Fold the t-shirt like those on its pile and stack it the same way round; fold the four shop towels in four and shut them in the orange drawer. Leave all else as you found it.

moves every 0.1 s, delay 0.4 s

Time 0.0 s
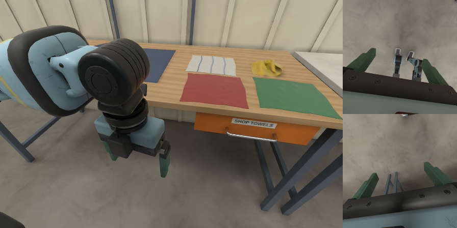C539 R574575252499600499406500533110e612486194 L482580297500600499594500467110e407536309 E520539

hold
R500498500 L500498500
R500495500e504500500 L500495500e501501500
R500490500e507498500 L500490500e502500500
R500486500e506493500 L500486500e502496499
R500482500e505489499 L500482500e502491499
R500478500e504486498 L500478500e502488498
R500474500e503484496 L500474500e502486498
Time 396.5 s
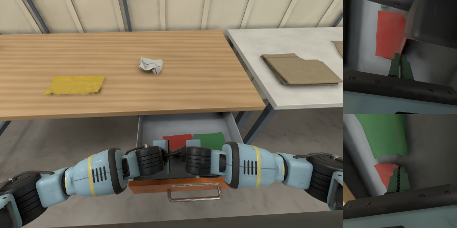C550 R521652318504587550505549413003e594597278 L499652317525584549505549413005e412604266 E497550

R500500500500500500510 L500500500500500500508
hold
hold
hold
hold
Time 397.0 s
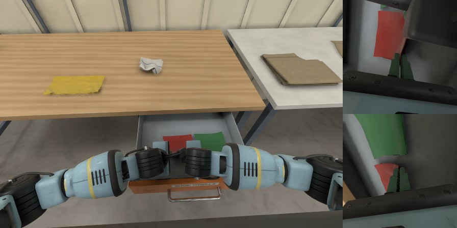C550 R521652318504587550505550413005e594598277 L499652316525583549505550414005e412604266 E497550

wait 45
R500500500500500500509 L500500500500500500509
hold
hold
hold
hold
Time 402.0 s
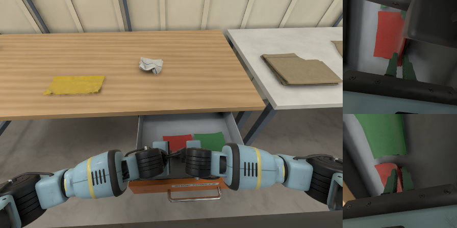C550 R521652318504587550505550413014e594598277 L499652316525583549505550414013e412604266 E497550

hold
R500494496 L500495497499499500500
R501487493500500500503 L500488493499499500503
R501479492499500500500 L501479492499499500500
R500473493498500501500 L500473493498499500500
R499470499498499501500 L500470499498500500500
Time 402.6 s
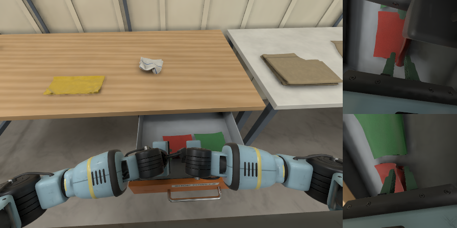C550 R521652318504587550505550413022e594598277 L499652316525583549505550414022e412604266 E497550

R499470505498499501503 L498470504498500501504
R498471510498499501500e500486511 L497470509498500501500
R498472513498499502500e500485512 L496471512498499501500
R497473515498499503500e500486511 L495473515498499501500
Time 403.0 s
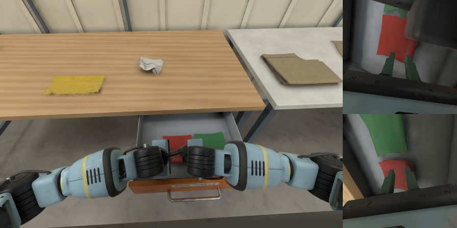C550 R521643314503587549505548413025e596596278 L499643313525584548506548413025e411603267 E497550

R497475516498499503506 L495475516498499502505
R496476519498499503500 L494475519498499502500
R495478521498499503500 L493478521498500501500
R493481523498499503500 L492481523498500501500
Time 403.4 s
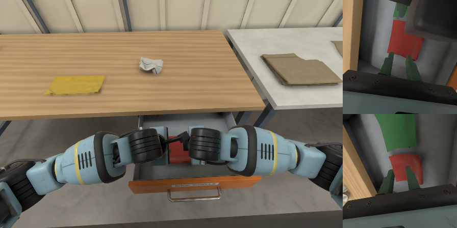C550 R520630318500589546506546412028e596591283 L498630317523586546506546411029e412597273 E497550

R493484524498499503505 L492483524498500502505
R493486525498500503500 L492485526498501502500
R493487525498501503503 L491488527498501502503
R492489525498502503500 L490489528498501502500
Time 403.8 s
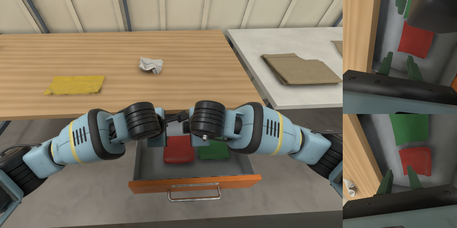C550 R518620326495590543505544410034e595586287 L495620325521588543505543410034e413591278 E497550

R492490526499502503500e489489509 L491490528498502502500
R492491526499501503500 L491491528498502502500
R493491526499501503504 L491491528499502503504
R492492526499502503500 L491492528499502503500
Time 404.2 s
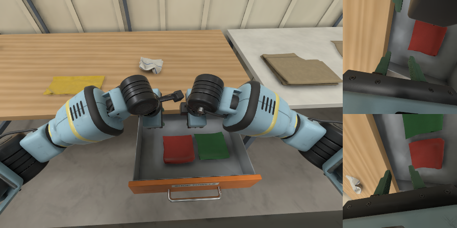C550 R515613337491591540503541409042e590582291 L491613336518590540503541409042e414584283 E497550

R492492527499502503500 L491492528499502502500
R492493527499502503500 L491494528499502502500
R492494526499502503504 L490494529499502502504
R492495526499502503500 L491494529499502502500
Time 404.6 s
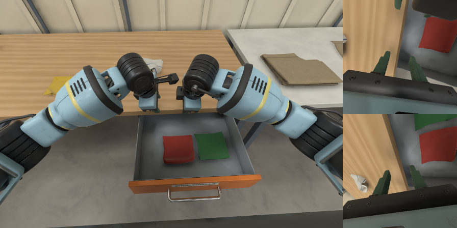C550 R511609348488592538500538408046e585578294 L487609349516591537499538407046e416578287 E497550

R492494526499502502500 L491495527499502502500
R493496521499502502500 L493496522499502502500
R495497515 L495497516
R498499507 L498499508
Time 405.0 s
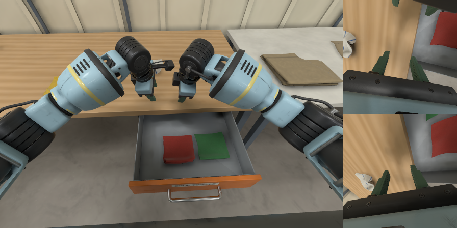C550 R508606360485592536495536407050e577574298 L483606362514593535495536407050e421572290 E497550

R500499502 L499500503
L500500500500500500500
hold
B501501500
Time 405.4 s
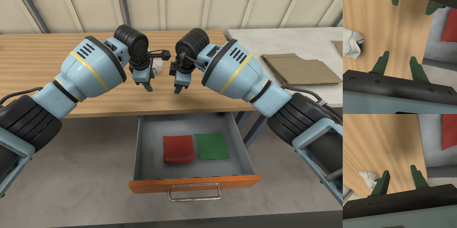C550 R505605370483592535492534406050e570570300 L480605371513594533492534406050e427567293 E497550

B507503500
B518507500
B531512500
B542517500
B550521500
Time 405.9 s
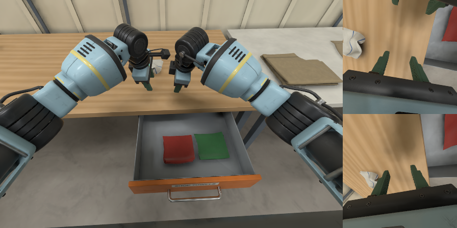C550 R505604370483592536492535407050e569570300 L480604372513594533492534406050e427566293 E497550

B555523500
B556523500
B554521500
B548519500
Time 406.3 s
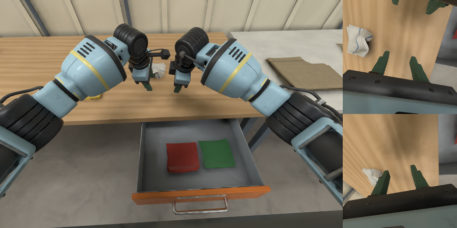C550 R504604370483592536492535407050e568570303 L479604372513593533492534406050e425566297 E497550

L501499499 B540516500
B529512500
B516507500
R501498498
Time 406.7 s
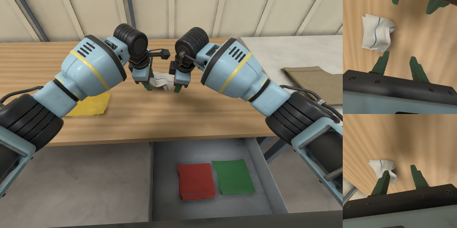C550 R505605370483592535492534407050e570570299 L480605372513594533492534406050e427566293 E497550

hold
hold
hold
hold
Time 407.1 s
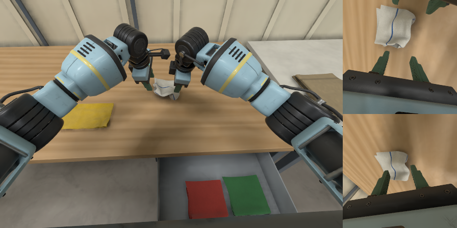C551 R505605370483592535492534406050e570570299 L480605372513594533492534406050e428566292 E497550

hold
hold
R501503498502499500495 L501502497503501501492
R503507497505499499500 L502505495506502503500
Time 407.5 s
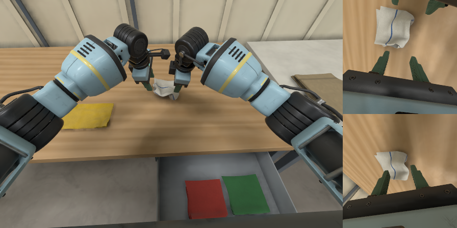C550 R504604370483592536492535407050e569570300 L480604372513594533492534406050e427566294 E497550

R504511495508498499500 L502507494509503504500
R504512493509497499500 L503507494511504505500
R505512493510497499500 L504510494512504505500
R505511494511497499500 L504509496512504505500
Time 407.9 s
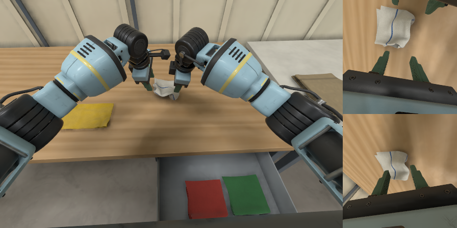C550 R505605370483591537492536407045e570571300 L480605372512593535491536407047e426567293 E497550

R504510494510497499500 L503509498512504505500
R503508495510497499500 L502508499512504506500
R503507496510497499500 L502509500512504506500
R502505498510498499500 L502508502513504505500
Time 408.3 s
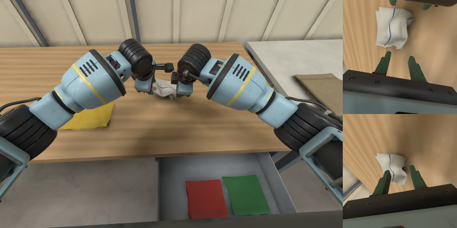C550 R507610367483586548496548412045e577576297 L481608369508587548483549414042e421572291 E497550

R502504499511498499500 L502508502513504505500
R500502500510497499500 L502509502511504505497
R500500500506498499500 L502511506507503503497
R500500500 L502514509503501501497
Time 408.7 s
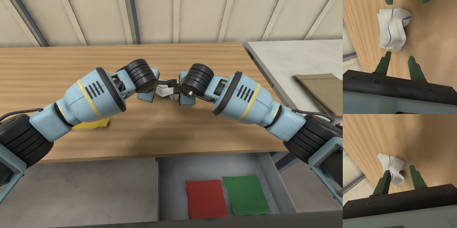C550 R508613365482578560500561421045e584581293 L482612368505578563473562426042e418576288 E497550

L501514513
R500501501500500500500 L501512515
R500500500 L500509513
L500506509
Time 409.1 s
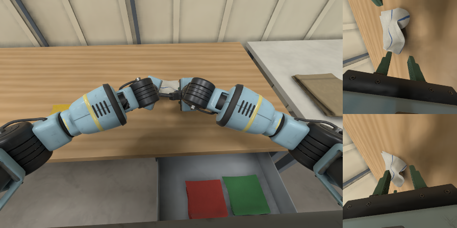C550 R509614365481569570504571430045e587584291 L483616370504567574465571438039e417580286 E497550

hold
L500501501
hold
L500500500
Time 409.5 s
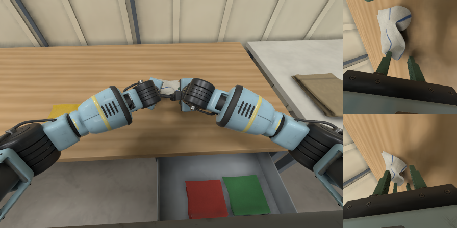C550 R509614365481569570504572430045e587584290 L484622376504566575465571439039e422581287 E497550

L500500500500500500489
L500500501
L500500502500500500478
hold
L501500501500500500492
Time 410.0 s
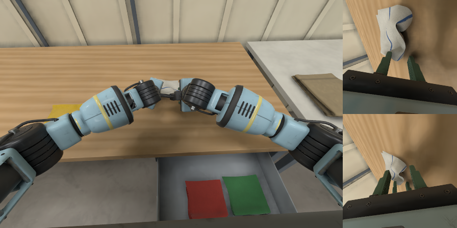C550 R509614365481569570504572430045e587584290 L484622377504566575465571439039e422581287 E497550

L501500502500500500492
L501500502500500500495
hold
hold
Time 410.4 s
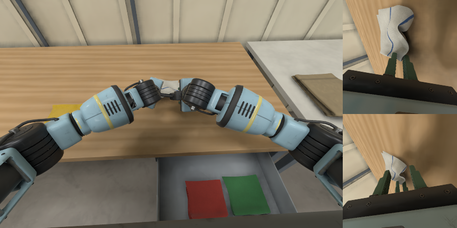C550 R509614365481569570504572430045e587584290 L484622377504566575465571439009e423581287 E497550

hold
L497500498500499499500
L495500496500498497500
L492500495499496496500
L490500494499495494500
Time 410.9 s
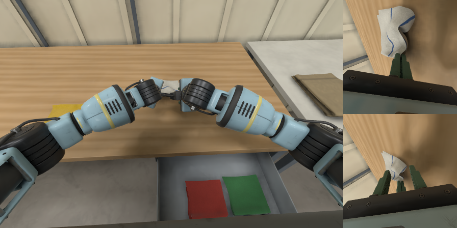C550 R509614365481569570504572430045e587584290 L484623378504566575465571439002e423581287 E497550

L489500493499494493500
L489501492499494493500
L489500492498494494500
L489501492498495494500
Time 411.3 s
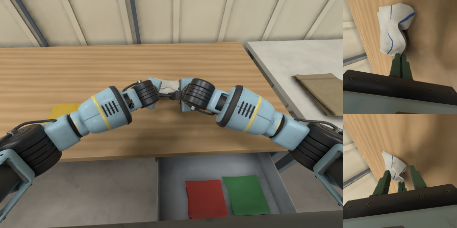C550 R509614365481569570504572430045e587584290 L482622376504567574470572437002e421582286 E497550

L489500493499495493500
L489500493499494493500e488502494
L489501493499494494500
L489501493499495494500
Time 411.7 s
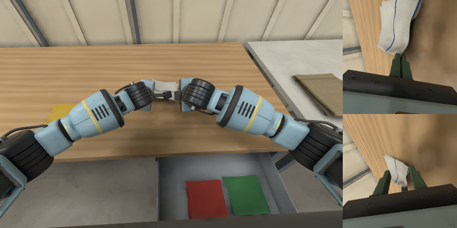C550 R509614365481569570504572430045e587584290 L477622373504568573483573434002e416584283 E497550

L491501494499496495500
L494500496499497496500
L497500498499498498500
hold
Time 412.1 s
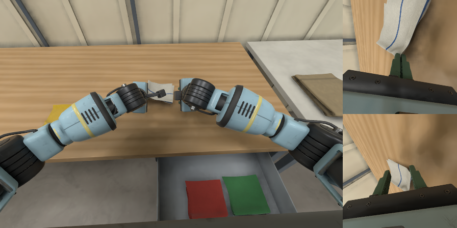C550 R509614365481569570504572430045e587584290 L473623370505569573496573432002e411586281 E497550

hold
hold
R497500499501500500495 L500498500
R493500497 L500497499501500499500
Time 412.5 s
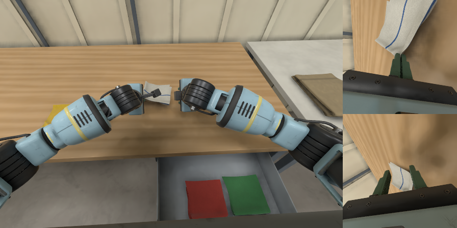C550 R509615365481569570504571430045e587584290 L470623368506569572503572430002e408587279 E497550

R489502494502500500500 L499495499501501499500
R487502492 L499494498501501499500
R486502492502500500500 L499493498
R486501492503500500500e492502502 L499494498501500499500
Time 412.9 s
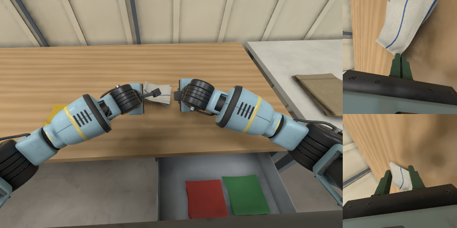C550 R508615365481569570504572431040e587585290 L470622368506569572503572431002e408587279 E497550

R486502492503500500500e492501502 L500493499502501499500
R486501492502500500500e492497503 L499493498
R485500492502500500500e493490507 L499493498501501499500
R486501492502500500500e494485510 L500494498501501499500
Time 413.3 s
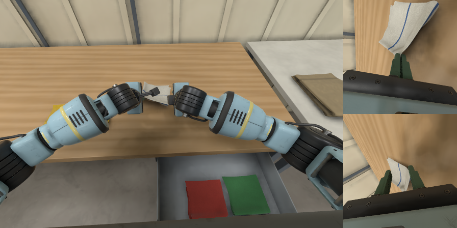C550 R503615362481567572504574433040e583587290 L469620367507568573504573431002e406587278 E497550

R486502492502500500500e493483511 L499494498501501499500
R486501493502500500500e492484509 L499493499
R489501494e492491505 L500495499501500499500
R493500497e494497502 L500496499
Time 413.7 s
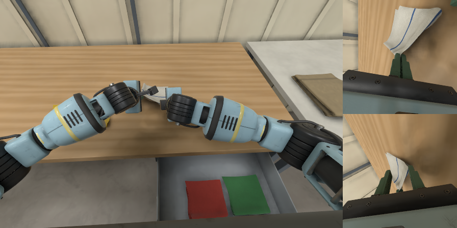C550 R496616357481564575504576436040e580585292 L469617366509567574504574433002e404586278 E497550

R496500498500499500500
hold
R500500500
hold
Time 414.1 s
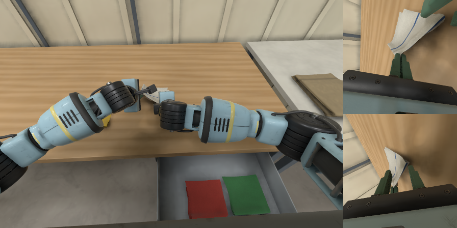C550 R491617355481562576504578437040e577579296 L469614366510565575504575434002e403586277 E497550

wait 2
R500500500499502501500
R499500500497504503500e496508497
R498500499496505505500e495514495
R498501499495506506500e494516493
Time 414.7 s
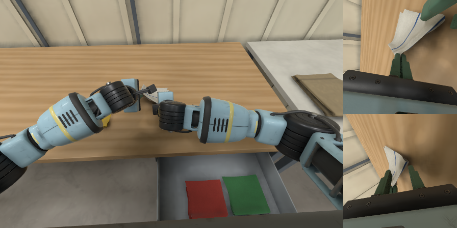C550 R490616354480562576504578437040e576579296 L469614365510565575504575434002e403586277 E497550

R497501500494507507500e492515493
R497500500494507507500e491514493
R498501500494507507500e491515492
R498500501495507507500e490514492
